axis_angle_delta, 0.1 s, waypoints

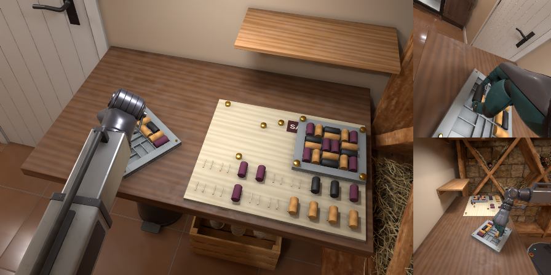R 738 -22 921, -1 1 -100, 78 63 0, 18, tips 14 20 122, 15 74 123, 7 32 70, -7 29 64, -17 31 56. Base. Camera 42 -300 1725, 66 1 -75, 1 -100 0

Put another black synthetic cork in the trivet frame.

position: -0.1 0.0 -0.3; rotation: -0.01 -0.41 -0.91 0.9; gripper: 0.3; thumb: 0.1 1.5 -0.3; index: 0.2 -1.5 -0.2; middle: 0.0 0.0 0.1; ring: 0.0 0.0 -0.1; little: 0.1 0.0 0.0
base: 0.0 0.0 0.0
